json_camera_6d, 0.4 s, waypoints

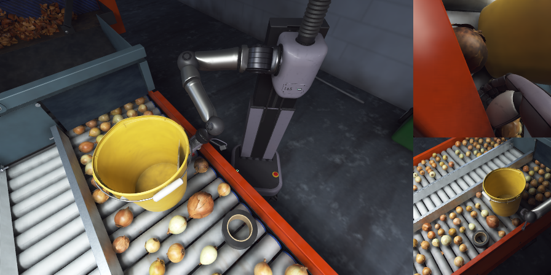R -72 63 845, -19 26 95, -80 52 -30, 31, tips 12 17 104, 18 62 106, 4 61 105, -10 62 102. Camera 1620, -3 -61 -79
{"arm": {"position": [-0.072, 0.063, 0.845], "rotation": [0.567, 0.816, -0.111, -0.803, 0.516, -0.299], "gripper": 0.031, "thumb": [0.012, 0.017, 0.104], "index": [0.018, 0.062, 0.106], "middle": [0.004, 0.061, 0.105], "ring": [-0.010, 0.062, 0.102]}}

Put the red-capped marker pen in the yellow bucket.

{"arm": {"position": [-0.072, 0.063, 0.845], "rotation": [0.567, 0.816, -0.112, -0.803, 0.516, -0.299], "gripper": 0.018, "thumb": [0.012, 0.024, 0.104], "index": [0.018, 0.052, 0.106], "middle": [0.004, 0.054, 0.106], "ring": [-0.010, 0.055, 0.102]}}
